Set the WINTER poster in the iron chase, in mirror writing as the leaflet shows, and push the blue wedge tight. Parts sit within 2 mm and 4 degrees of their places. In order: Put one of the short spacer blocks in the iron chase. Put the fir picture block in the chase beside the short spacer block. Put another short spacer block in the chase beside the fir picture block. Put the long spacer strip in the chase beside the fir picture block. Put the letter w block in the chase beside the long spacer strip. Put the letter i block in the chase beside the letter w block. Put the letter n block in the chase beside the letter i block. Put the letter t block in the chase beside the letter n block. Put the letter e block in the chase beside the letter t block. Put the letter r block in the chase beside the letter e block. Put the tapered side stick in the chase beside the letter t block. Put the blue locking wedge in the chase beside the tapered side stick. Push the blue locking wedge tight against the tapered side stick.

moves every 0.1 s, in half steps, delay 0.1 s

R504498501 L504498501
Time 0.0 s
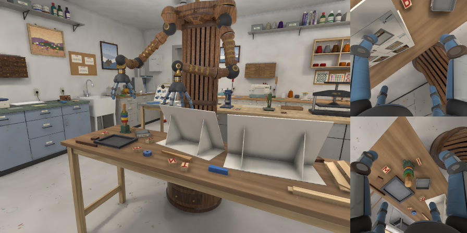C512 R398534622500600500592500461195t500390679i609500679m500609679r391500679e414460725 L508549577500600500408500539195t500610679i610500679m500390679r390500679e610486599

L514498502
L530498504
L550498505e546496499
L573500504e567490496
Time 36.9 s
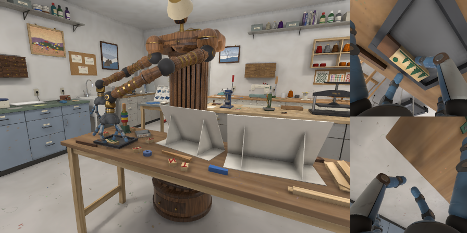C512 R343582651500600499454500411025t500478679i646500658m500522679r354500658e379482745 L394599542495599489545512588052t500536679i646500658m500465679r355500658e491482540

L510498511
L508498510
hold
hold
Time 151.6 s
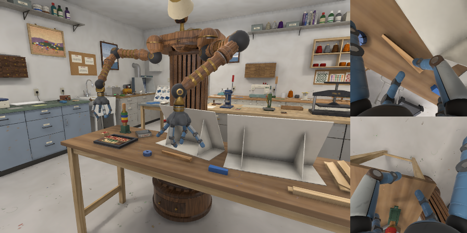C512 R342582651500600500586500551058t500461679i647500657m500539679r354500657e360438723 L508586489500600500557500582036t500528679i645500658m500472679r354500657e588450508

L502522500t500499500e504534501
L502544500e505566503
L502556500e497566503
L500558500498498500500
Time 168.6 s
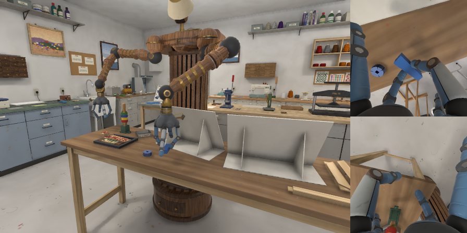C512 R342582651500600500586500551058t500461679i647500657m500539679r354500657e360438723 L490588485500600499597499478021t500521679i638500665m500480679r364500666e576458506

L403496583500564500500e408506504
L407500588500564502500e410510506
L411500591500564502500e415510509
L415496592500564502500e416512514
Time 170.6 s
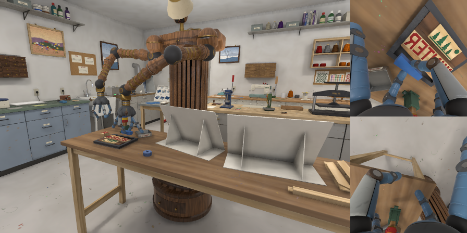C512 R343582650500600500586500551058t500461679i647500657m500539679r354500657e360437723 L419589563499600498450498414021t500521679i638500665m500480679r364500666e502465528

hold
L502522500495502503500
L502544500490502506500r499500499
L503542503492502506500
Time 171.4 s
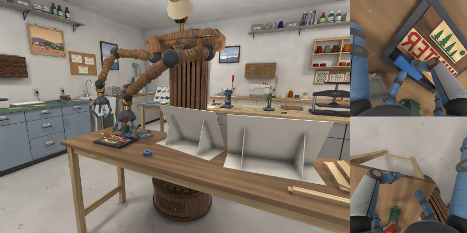C512 R343582651500600500586500551058t500461679i647500657m500539679r354500657e360437723 L416598564496600493449492414022t500521679i638500665m500479679r364500665e499471531

L495500505t500498499m500503499
Lt500499500i501500499m500501500
L504500499t500501500i501500500m499499500
Lt500501500m499498500
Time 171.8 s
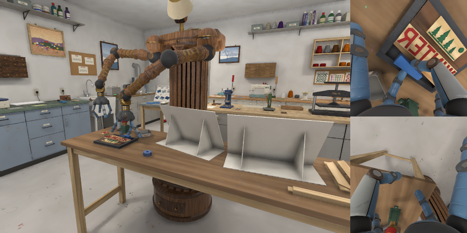C512 R342582651500600500586500551058t500461679i647500657m500539679r354500657e360437723 L415598565496600492449491414022t500522680i637500665m501480679r364500665e497471533

Lt500502499i501500499m500497500
Lt500502499m500496500
Lt500505500i502500499m500493501r498500499
Lt500504500i505500496m500492501r495500496
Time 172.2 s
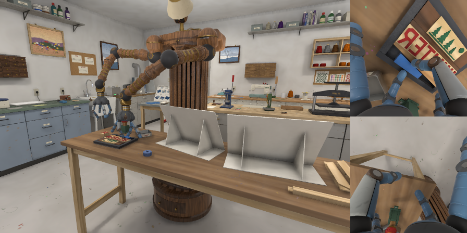C512 R342582651500600500586500551058t500461679i647500657m500539679r354500657e360437723 L415598565496600492449491414026t500524679i638500664m500478678r363500665e497471533

Lt500502500i505500495r494500495
Li505500496m500494501r495500496
L502498500r494500494
L503488495502494500500r495500496
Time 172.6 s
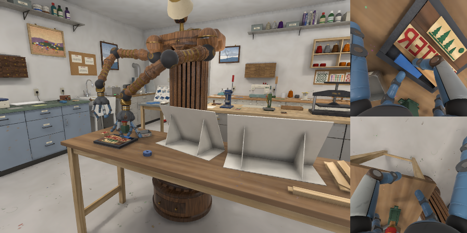C512 R343582651500600500586500551058t500461679i647500657m500539679r354500657e360437723 L415598565496600492449491414034t500527679i640500663m500473678r360500663e497471533

L504478491502488499500i505500496r497500497
L502482492m500501500r498500498
Lm500503500
hold
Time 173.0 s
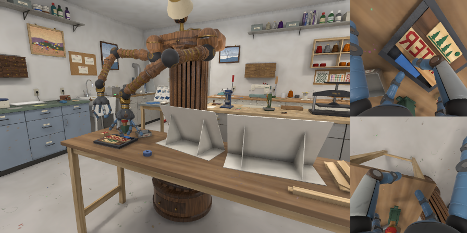C512 R343582651500600500586500551058t500461679i647500657m500539679r354500657e360437723 L415595564497600493454493412037t500527679i645500658m500471679r355500658e498470531

L504498501
L506498500t500497500m500503500
L516498494497500503500t500492500m500508500
L526498486495500505500t500488500m500513500
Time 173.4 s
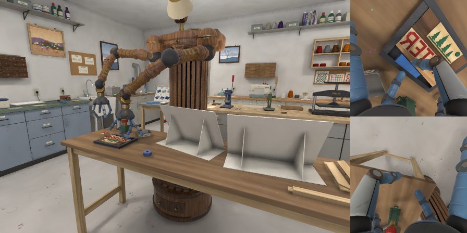C512 R342582651500600500586500551058t500461679i647500657m500539679r354500657e360437723 L415596564497600493454492412032t500525679i646500657m500474679r354500658e498470531

L531496483493500504500t500493500m500508499e511488488
L533496484493500504500t500497499i497500503m500505498r503500503e509486490
L529498485493500502500t500498500i499500500m500503499r499500500e511490490
L524502486495500503500t500498499m500503499r500500501e508494492
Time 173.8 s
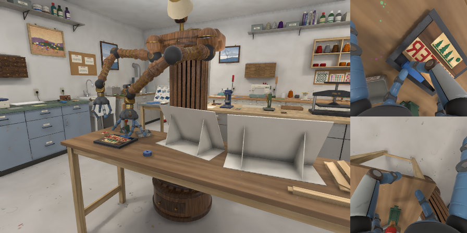C512 R343582651500600500586500551058t500461679i647500657m500539679r354500657e360437723 L422595560494599488454486412013t500516678i645500658m500484678r355500658e502466528

L525504484495500503500i499500501r503500503e510500492
L523504483496500501500t500499499i500500499m500502499e512504493
L515510489496500501500t500501501i505500495m500499501r499500499e502508500
L504516501495502503500t500499500i502500498m500501500r499500499e492514508
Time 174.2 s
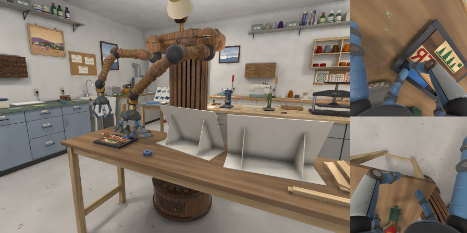C512 R342581651500600500586500551058t500461679i647500657m500539679r354500657e360437723 L426596556492598485454483413008t500514678i642500661m500486678r357500660e505465525

L484510513498510501500t500499500i498500502r501500500e480508515
L468502521500516500500i495500504m500502499r503500502
L471498517500514500500t500499501i502500498m500500501r497500498
L482498512500508502500t500499500i503500498m500501500r498500498
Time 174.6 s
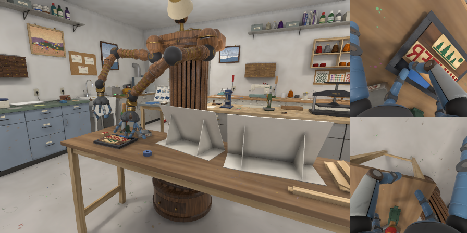C512 R342582651500600500586500551058t500461679i647500657m500539679r354500657e360437723 L421599559490598484448481417007t500514678i640500662m500487678r358500661e502467528

L495502505i501500500r501500501
L501504502i502500498r499500499
L502504500500494500500t500499499i499500501m500502499r501500501
L501502502500488500500t500499500i499500501r503500503
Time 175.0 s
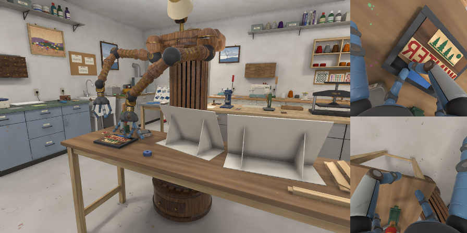C512 R343581651500600500586500551058t500461679i647500657m500539679r354500657e360437723 L419599560489598484446480418005t500512678i643500661m500487678r357500659e500468529

L501502502500486500500r505500504
L501502502500488500500i499500501r505500504
L503502503500492500500
Lr502500501
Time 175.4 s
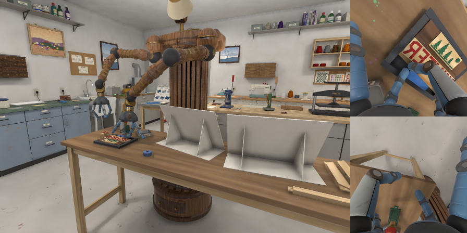C512 R342582651500600500586500551058t500461679i647500657m500539679r354500657e360437723 L419599560491598482454480413003t500511678i642500661m500489677r361500664e499469530

Lr502500501
Lr501500501
hold
L503502503500494500500
L501502502502488500500
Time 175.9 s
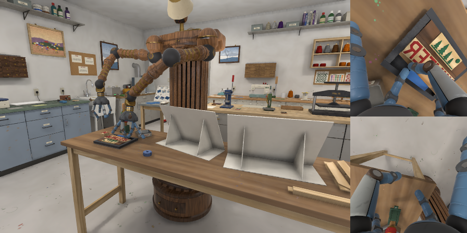C512 R343582651500600500586500551058t500461679i647500657m500539679r354500657e360437723 L419599560491598482455480413002t500511678i641500662m500489677r363500665e499469530

L501502502502488499500
L501502502500488498500e489502510
L501502502500486500500
L501502502500486500500
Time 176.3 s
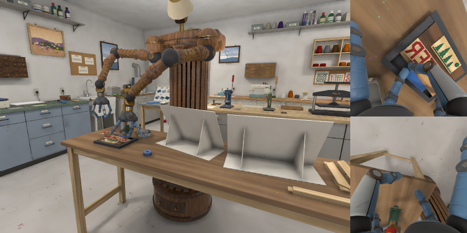C512 R343582651500600500586500551058t500461679i647500657m500539679r354500657e360437723 L419599560493598482462480409002t500511677i641500662m501489677r363500665e498469531

hold
hold
L502502500500494500500
L501502502500490500500
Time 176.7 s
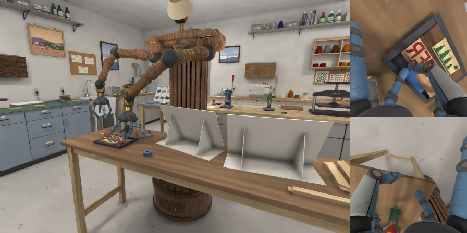C512 R343582651500600500586500551058t500461679i647500657m500539679r354500657e360437723 L419599560494598481468480407002t500511677i641500662m502489677r363500665e498470531

L501502502500488500500t500502502i505500496m498498502r491500492
L501502502502488500500t500503502
L502502500502488500500m496497502
L502502500500488500500m495497502
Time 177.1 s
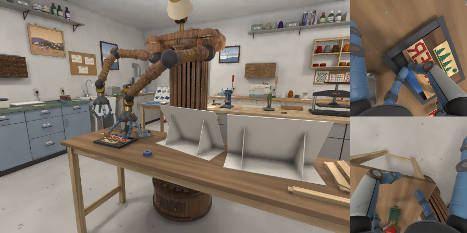C512 R343582651500600500586500551058t500461679i647500657m500539679r354500657e360437723 L418599560495598481477480405002t500511678i643500660m503489678r356500659e497471532

L501502502500492500500t500504502i503500497m495496502
Lm494496502
Lm493496502
Li504500497m493495503
Lt500504502m492495503
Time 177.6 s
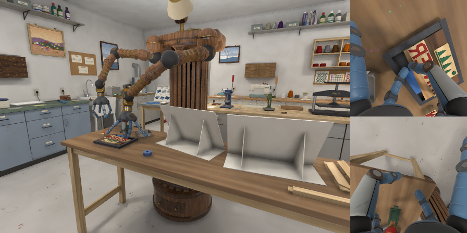C512 R343582651500600500586500551058t500461679i647500657m500539679r354500657e360437723 L419599560496598481481480404003t500512678i643500660m503489678r354500657e497471532

L500502500500496500500i502500498
L500502502500494500500m491494502
L498504501500494500500m491494502
L498504501500494500500
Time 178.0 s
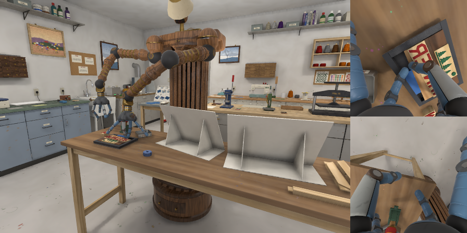C512 R343582651500600500586500551058t500461679i647500657m500539679r354500657e360437723 L419599560497598480483480403005t500513679i646500657m502489678r354500657e497472532

Lm490494503
L500502502501498502500
Lm489494503
Lm489493503
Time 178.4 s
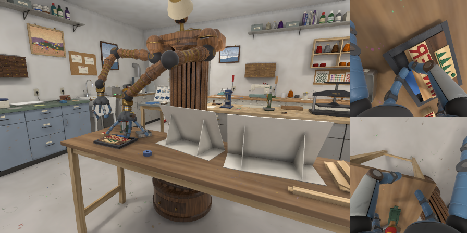C512 R343582651500600500586500551058t500461679i647500657m500539679r354500657e360437723 L419599560498598480485480403005t500513679i646500657m502488678r354500657e497472532

L500504502500500500500m488493503
L500502502500510500500
L504500501500520500500m488493503e500494500
L506494500500518502500m488493503
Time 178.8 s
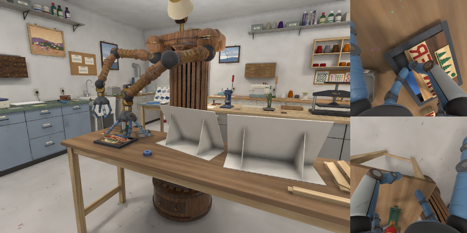C512 R343582651500600500586500551058t500461679i647500657m500539679r354500657e360437723 L419599560497598480482480404005t500513679i646500657m501488679r354500657e497472532

L504484499502508500500t500504501m490490502
L493462494511502499500t500510501m492484502
L477438486517500496500t500512499m495478500e512474485
L454424472517500496500t500514499m502481499e501472494
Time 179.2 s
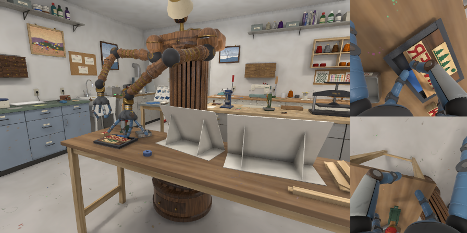C512 R342582651500600500586500551058t500461679i647500657m500539679r354500657e360437723 L419595559496599484474483405018t500518680i646500657m492480680r354500657e499468530

L433416462513500497500t500515499m508487499e483476508
L424412458509500496500t500513499m508492499e472480520
L424414460509500498500t500508500m505497500e464484526
L429422463508500500500
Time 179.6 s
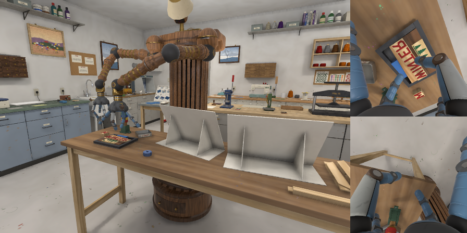C512 R342582651500600500586500551058t500461679i647500657m500539679r354500657e360437723 L405578552499600494473494404055t500537679i646500657m497462679r354500657e497462530

L442434467506500500500m501500500
L458450477504500499500
L473466485
L489482493
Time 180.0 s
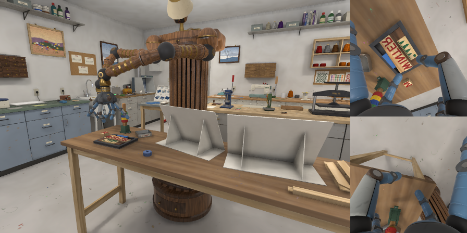C512 R342582651500600500586500551058t500461679i647500657m500539679r354500657e360437723 L392563544500600500473500404060t500540679i646500657m500461679r354500657e491460535

hold
hold
hold
hold
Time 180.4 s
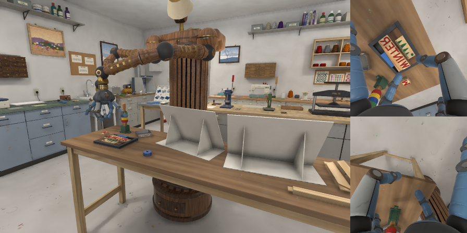C512 R342582651500600500586500551058t500461679i647500657m500539679r354500657e360437723 L390561543500600500473500404060t500540679i646500657m500461679r354500657e490459536

hold
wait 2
L507512514500502500500t500494500m500506500
L507526529498504501500t500488500m500512500e486512513
L507534537498506501500t500487500m500513500e490512514
